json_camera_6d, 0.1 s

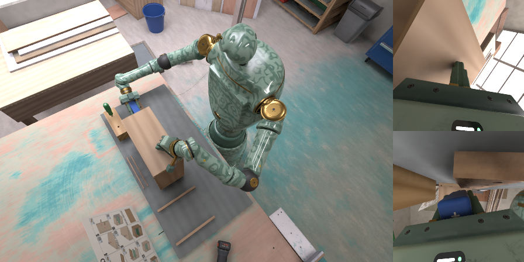R -367 -113 1296, 41 91 3, 78 -36 51, 42. L -165 71 941, -67 2 74, -59 -61 -52, 0. Base. Camera 1183, 4 -45 -89
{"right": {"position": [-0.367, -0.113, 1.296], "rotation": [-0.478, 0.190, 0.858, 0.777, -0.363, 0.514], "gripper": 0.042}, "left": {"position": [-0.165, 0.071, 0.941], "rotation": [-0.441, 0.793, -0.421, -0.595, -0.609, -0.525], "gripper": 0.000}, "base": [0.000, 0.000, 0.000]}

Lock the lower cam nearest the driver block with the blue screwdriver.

{"right": {"position": [-0.365, -0.109, 1.295], "rotation": [-0.475, 0.195, 0.858, 0.777, -0.364, 0.513], "gripper": 0.032}, "left": {"position": [-0.166, 0.076, 0.949], "rotation": [-0.442, 0.795, -0.416, -0.610, -0.606, -0.510], "gripper": 0.000}, "base": [0.000, 0.000, 0.000]}
